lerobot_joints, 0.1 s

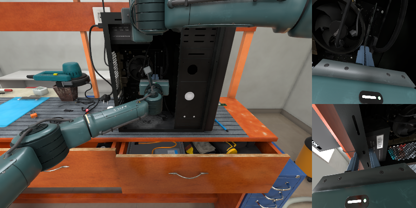R joints 129 10 -106 82 39 -49 1, 627 66 1377, 96 29 0, 0 0 -100, 30. L joints 79 7 -81 64 -18 -54 -89, 747 4 1154, 99 -3 10, -3 -100 0, 3. Torso joints 405. Base. Head 0 29. Camera 121 0 1360, 88 0 -48, 0 -100 0
{"right_j1.pos": 129.4, "right_j2.pos": 9.9, "right_j3.pos": -105.8, "right_j4.pos": 82.1, "right_j5.pos": 38.6, "right_j6.pos": -49.4, "right_j7.pos": 1.3, "right_grip.pos": 27, "left_j1.pos": 79.5, "left_j2.pos": 7.2, "left_j3.pos": -80.8, "left_j4.pos": 64.3, "left_j5.pos": -18.0, "left_j6.pos": -54.1, "left_j7.pos": -88.8, "left_grip.pos": 2, "t1.pos": 404.7, "forward.pos": 0.0, "left.pos": 0.0, "turn_left.pos": 0.0, "pan.pos": 0.1, "tilt.pos": 28.5}

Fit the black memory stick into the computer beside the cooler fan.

{"right_j1.pos": 129.5, "right_j2.pos": 10.0, "right_j3.pos": -105.7, "right_j4.pos": 82.1, "right_j5.pos": 38.8, "right_j6.pos": -49.3, "right_j7.pos": 1.0, "right_grip.pos": 1, "left_j1.pos": 79.4, "left_j2.pos": 7.6, "left_j3.pos": -80.8, "left_j4.pos": 65.0, "left_j5.pos": -18.0, "left_j6.pos": -54.5, "left_j7.pos": -88.9, "left_grip.pos": 0, "t1.pos": 405.1, "forward.pos": 0.0, "left.pos": 0.1, "turn_left.pos": 0.0, "pan.pos": 0.1, "tilt.pos": 28.5}
